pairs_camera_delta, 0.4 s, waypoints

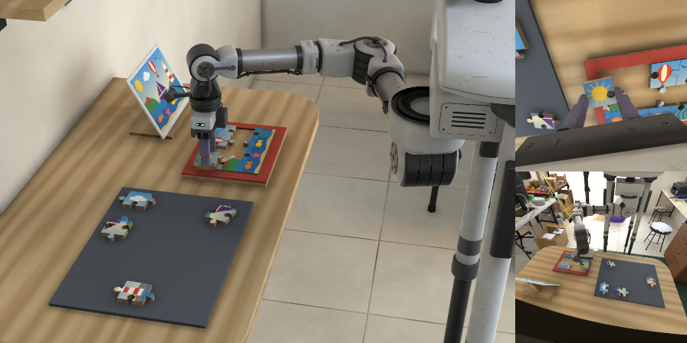R -110 -39 1846, 2 84 54, 14 -54 83, 48. Base. Camera 1030, -2 -84 -54

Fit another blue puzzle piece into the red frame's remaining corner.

position x=-1 y=-4 z=+27 rotation rx=+0.5 ry=+3.9 rz=+2.3 grip=-10
